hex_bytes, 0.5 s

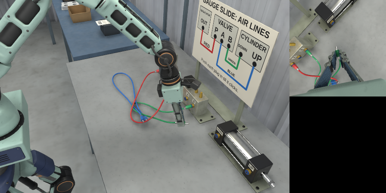R 130 649 646, 25 97 -3, -12 0 -99, 13. Base. Camera 760, 0 64 77, 100 0 0

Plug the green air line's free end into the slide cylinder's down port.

AA298795B92D7DA3ACFFF800800800
